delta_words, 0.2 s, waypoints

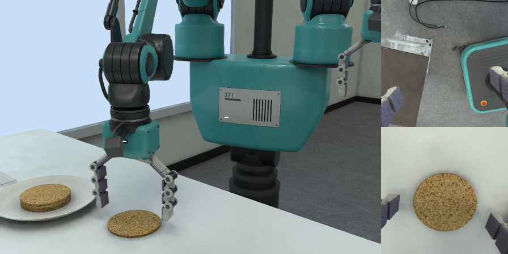R -98 337 672, 0 100 0, -92 0 39, 116. L 358 163 796, 0 100 0, -92 0 39, 116. Camera 363, 0 27 96, 100 0 0

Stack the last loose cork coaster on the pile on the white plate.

R left 1 down 13 tipaway 0 L right 0 tipaway 0
